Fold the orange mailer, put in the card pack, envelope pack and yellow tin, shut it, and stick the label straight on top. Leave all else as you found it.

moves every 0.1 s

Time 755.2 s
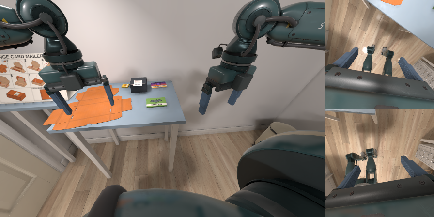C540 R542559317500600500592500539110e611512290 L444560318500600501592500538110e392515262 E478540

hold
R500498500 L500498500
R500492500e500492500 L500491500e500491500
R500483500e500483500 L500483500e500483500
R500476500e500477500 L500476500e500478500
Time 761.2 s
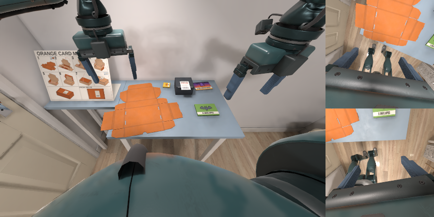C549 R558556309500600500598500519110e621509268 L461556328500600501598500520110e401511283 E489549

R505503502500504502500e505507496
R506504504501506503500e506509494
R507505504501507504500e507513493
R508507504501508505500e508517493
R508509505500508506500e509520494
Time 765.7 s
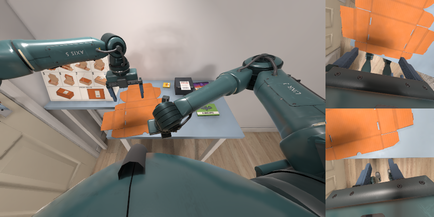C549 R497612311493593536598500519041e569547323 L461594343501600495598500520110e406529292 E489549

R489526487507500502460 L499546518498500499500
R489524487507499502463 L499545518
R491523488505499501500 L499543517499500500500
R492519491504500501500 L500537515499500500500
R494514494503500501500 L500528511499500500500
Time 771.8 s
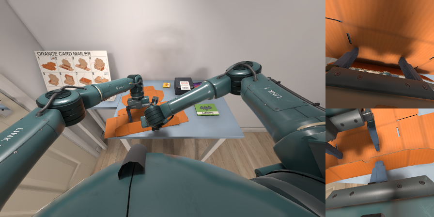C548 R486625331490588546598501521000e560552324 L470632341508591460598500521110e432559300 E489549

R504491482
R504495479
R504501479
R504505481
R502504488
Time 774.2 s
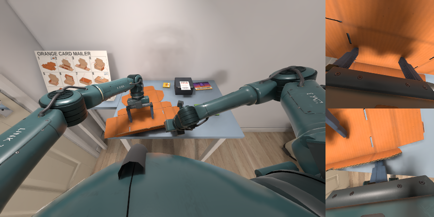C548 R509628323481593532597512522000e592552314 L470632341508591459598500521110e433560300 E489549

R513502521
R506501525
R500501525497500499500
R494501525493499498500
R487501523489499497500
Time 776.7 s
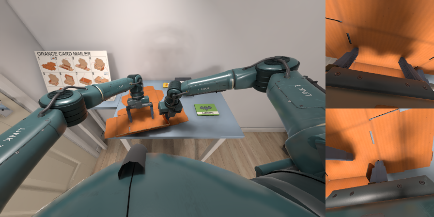C548 R504629340485599503597514522000e579547320 L470632341509591459598500522110e433560300 E489549

R508501504
R502501502
hold
hold
R507498509498500499520 L498496500
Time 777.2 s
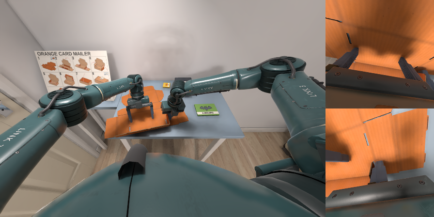C548 R506629341485599503597514522000e581547320 L470632341509591459598500522110e433560300 E489549

R515495517496499498540 L495483501501498500460
R516492524496499498540 L485478507506498500500
R511493527497499497540 L474484513511499501500
R501496532499499496540 L463492518514499501500
R491499536500499497540 L458497521516499502500
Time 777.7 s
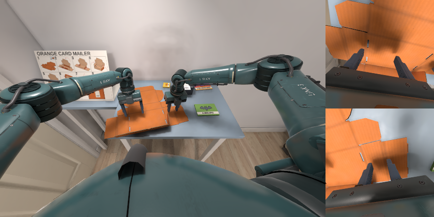C549 R511626355490599497597510523042e579546320 L458624347508596475597498524077e419553298 E489549

R486500537501500497532 L455499522518499502500
R486501536501500497500 L456501521517499502500e467489487
R487504532501500497500 L462506518515499502500
R490508527501500498500 L471512515512500501500
R494513516 L484521508506500501500
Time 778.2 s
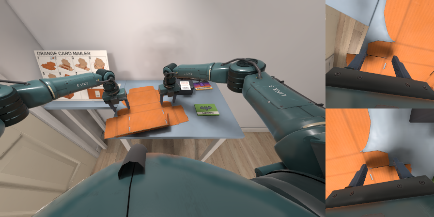C549 R504628371494600498597506524070e561550324 L438627356506600501597494523070e403549292 E489549

R498517506501500499500 L494525503
R500512501 L500517500
L500507500501500500500
hold
hold
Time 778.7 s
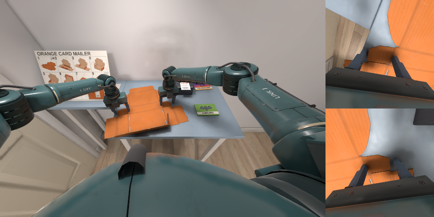C548 R504632372495600498597506524070e558553324 L438633357505600502597495524069e404553292 E489549

hold
R500502501
R500503501
R500501500 L500501501500500500500
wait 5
R493501498 L505500501
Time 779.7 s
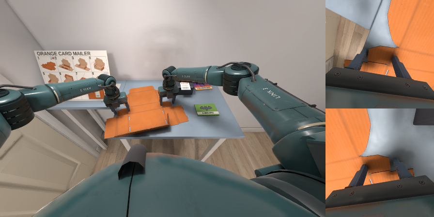C549 R504632372495600498597506524070e558553324 L438633357504600502597495524070e404553292 E489549

R487500496501501500500 L510499502
R489500496 L509499502
R494500498 L506498501
R494498498 L506496501
R494495498 L506493501
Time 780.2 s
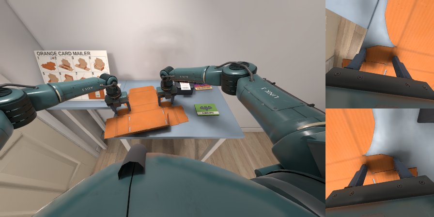C549 R502632371496600499597504523072e557553324 L439632357503600502597496524071e405552292 E489549

R493490498 L507489501
R492486498 L509486501
R491484498 L510484501
R491485498 L510486502
R498491499 L503492500
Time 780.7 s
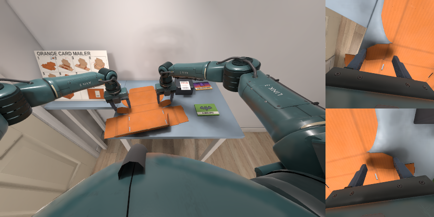C549 R500625371496600500597504523071e557549324 L441625358503600502597497524071e405549293 E489549

R506499501 L495499498
R510509503 L490508497
R509515502 L491515498
R505512501 L495513499
hold
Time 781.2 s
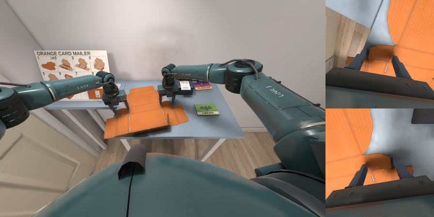C549 R504629371495600499597505523070e560551324 L438629356505600502597495524070e403551291 E489549

hold
hold
hold
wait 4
R499505499 L501506500
R498510497 L503510500
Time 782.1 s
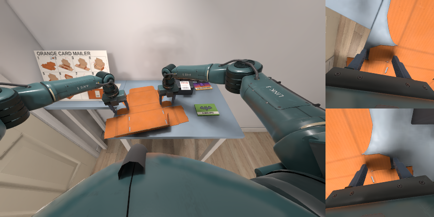C549 R503629371495600499597505523070e560552324 L438630357505600502597495524070e403551291 E489549

R495509497 L506509501
R493502498499500501500 L508502502500501499500
R493493499497500507500 L507493502501501492500
R492486499494500514500 L506485503501500485500
R489481499493499518500 L509479505501501481500
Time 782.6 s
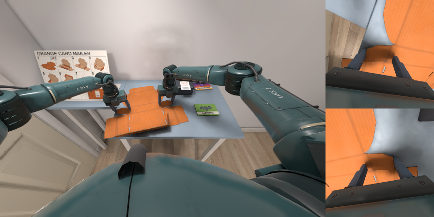C549 R502629371489599496597512522071e561553323 L440630357511599502597488523071e402553290 E489549

R484479499493499518489 L514478506502501481490
R480481497494499513500 L519480506502501486500
R478484495497499507479 L521484505501501492482
R478489494 L521488505
R478492495500500501485 L521493505500500499484
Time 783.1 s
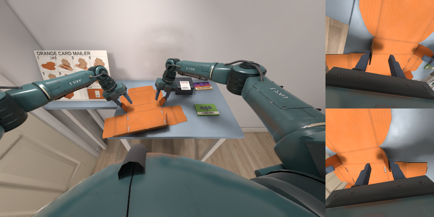C549 R493619369469594488592533522049e562553323 L449620360533594503592467521050e401553290 E489549

R478500495 L521500506
R479508496500500500493 L521508506500500500493
R480515495 L520515504
R483518496 L516519503
R488521497 L512521503
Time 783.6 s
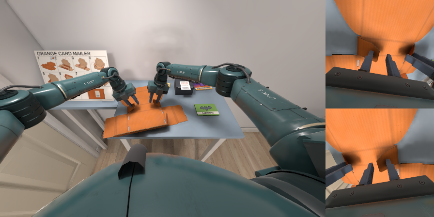C549 R483622367469594488592534522034e553556323 L458623362533594503592467522034e409556294 E489549

R492520498 L508520502
R496513499 L504513501
hold
R499503500
R499502500 L500501500
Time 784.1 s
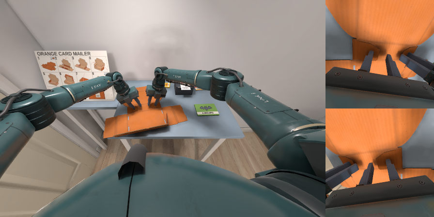C548 R480628367469594488592533522034e550558323 L461629363533594504592467522034e412558295 E489549

R502494501 L498493500
R506485502 L494484499
R513479503501501497500 L487479497500499503500
R517479502503501494500 L482481495499499508488
R516481501502505495500 L480488494496500513500
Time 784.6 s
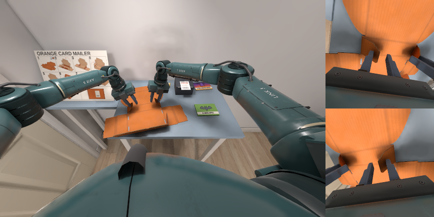C549 R486620367474596491594528521034e555553324 L455621361526597503594474523029e408553294 E489549

R514483500500510497500 L478495495492501516478
R513483499499512498500e515483501 L478498496491501517500
R512482499499512498500e516483499 L479498496492501516484
R511483498499512499500 L487498497495501510500
R510485498499511499500 L495500499
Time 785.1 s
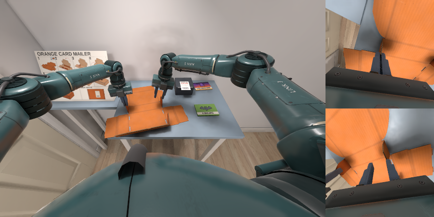C549 R491612367475597494597525502034e563546324 L446620360502600491597500523002e415549297 E489549

R509487499500509499500
R506490499500506499500
R503495499500503499500
hold
hold
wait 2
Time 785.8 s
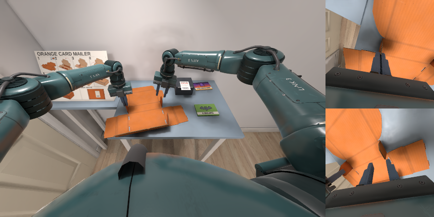C549 R494608366477597497597523493034e566543323 L446620360502600491597500523002e415549297 E489549

L500501500
L500502500
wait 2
R501501498499505499535 L499502502502500501500
R502501496499511499500 L498502502506500502500
R503501494499515498500 L498501500511500503500
R503501492499517498500 L500500496515500504500e474485490
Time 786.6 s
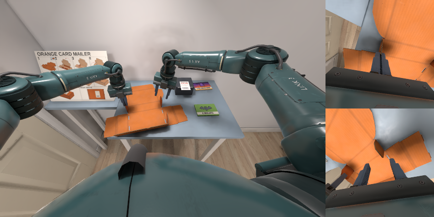C549 R495608364479598499595520477058e568542323 L445620360499600501597500523002e411547296 E489549

R502501491499517498500 L500500494518500505500
R503501491500518498500 L501500492519500506500
R503501492500518497500 L502500491519499507500
R503501491499518497500e500491500 L504500491518498508500
R503501491499518498500 L504501491518498509500
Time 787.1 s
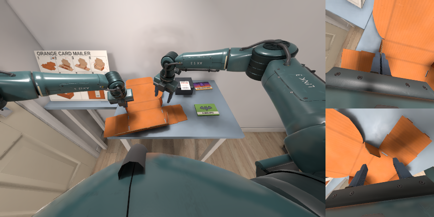C549 R497608359484599504583515447069e570539323 L447618355488594533597504525002e401539291 E489549

R503501491499518498500 L504502491518498509500
R503501492499517497500 L504503491517498509500
R503501492499517497500 L504503492517497509500
R503501491499518498500 L504504492517497509500
R503501491499518498500 L505505492517497508500
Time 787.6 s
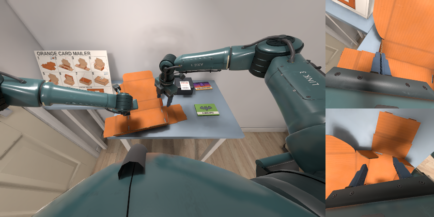C549 R498609355490599506562511423069e571536322 L449619351472575559594510532002e404539292 E489549

R503501492499518497500 L504505492517496507500
R503501492499518497500 L504505493516496507500
R503501492499517498500 L504505494514497505500
R503501492499516498500 L504505495512498504500
R502501493499514498500 L502503497507499502500
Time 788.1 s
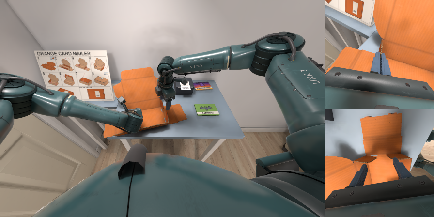C549 R500609350497600506536507407069e570535323 L451620348462554575591510540002e411546296 E489549

R501501494500512498500 L501502499
R501501496500507499500
hold
hold
hold
R500508504499497500500
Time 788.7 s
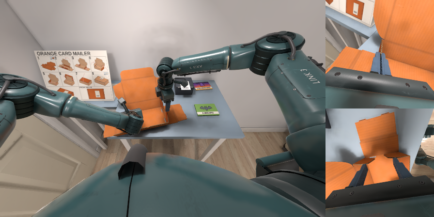C549 R500610349499600506528506404069e570534323 L451620348461554575591510540002e412546296 E489549

R501515507499496500505
R501517506499497499500e496506501
R500513502e495502501 L500502500500500500518
R499509500e499502500 L500500500
R500507498500500500494 L500498499
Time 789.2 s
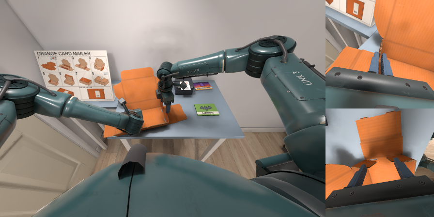C548 R500615351499600505532505405074e568536323 L451621347461554575591510540008e412546296 E489549

R499509497 L506490489499500499500
R499510495498501499482 L511484477498500498480
R499512494 L510486471494502495500
R499514493496501499470 L504493471489504491500
R498516493494502498500 L500498472487504489500
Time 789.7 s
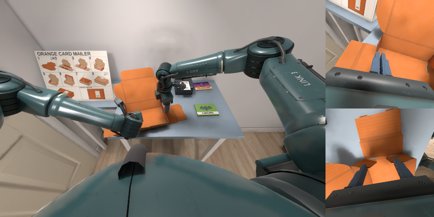C548 R499616351499600505531505405066e567537324 L454615336468563571593506537000e407542294 E489549

R499518493493503497466 L499500472486504488500
R500518495491503497500 L500501472486505488500
R500516496490503497480 L500500472486505488500
R500513497 L500500473486505489500
R500510498497501499500 L500500474486504489500
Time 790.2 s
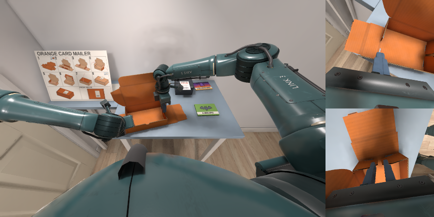C548 R498619349502600493526493404021e562541324 L454615322487582556596496529000e392537284 E489549

L501503476487504490500
L500507480489504491500
L500517488493502494500
L500527494
L500532499
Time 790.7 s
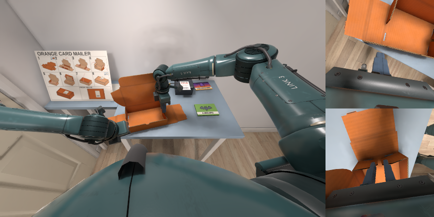C548 R498620349502600492526492404021e562541325 L454621312502591540596486525000e385540278 E489549

L499531501
L499520501
L500508501
hold
hold
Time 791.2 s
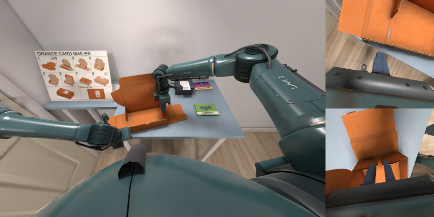C548 R498620349502600492526492404021e562541324 L454629312502591540596487525000e386546279 E489549

hold
hold
L500500501
L500499502
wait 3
L490501506
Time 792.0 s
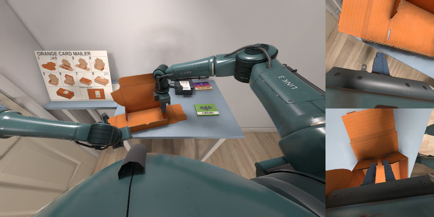C548 R498620349502600492526492404021e562541324 L454629312502591540596487525000e386546279 E489549

L480501511
L479501517
L484500521499500499500
L492501523494501498500
L498501525490502498500
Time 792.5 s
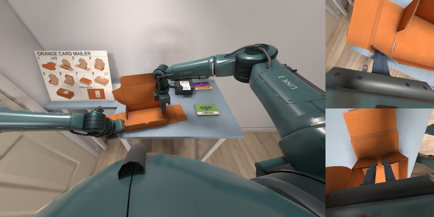C548 R498620349502600492526492404021e562541325 L446629322504593535596486525000e382542275 E489549

R503509499 L507500524487502497500
L513499522487502496500e520490520
L518499517487502496500e521494520
L521500512487502496500
L523500506488502496500
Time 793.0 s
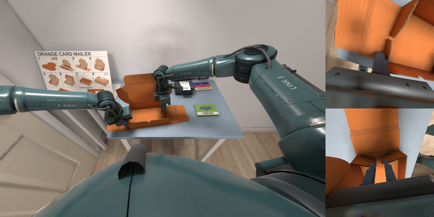C548 R498621349502600492526492404023e562542324 L453630331510599512596487525000e392540284 E489549

L522500501490501497500
L520500497493501498500
L517500494
L513501494
L507501494
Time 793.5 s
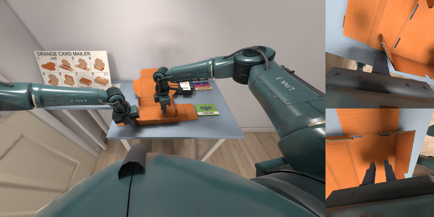C549 R498623348503600491526491404023e562542324 L461630329513599504596487525000e398541288 E489549

L503501496
L500501498
L495501503
L489500506
L484500507503499501500
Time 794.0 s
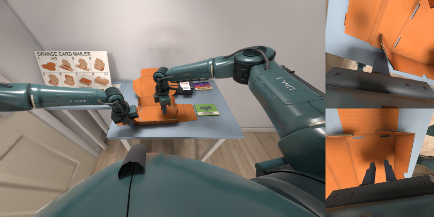C549 R499622348502600491526491404023e562542324 L459630330512599505596487525000e397542288 E489549

L480500505506499501500
L478500501505500501500
L476500498502500501500
L475499499498500503500
L473499502495500506500
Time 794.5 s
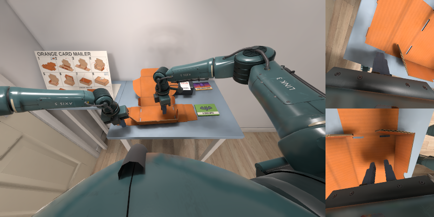C549 R499622348502600491526491404023e562542324 L446629330509599508596490525000e390540283 E489549

L472498503493500508500
L472499502494500507500e502493501
L471501501496500505500e496495496
L470502499
L469503497499500501500
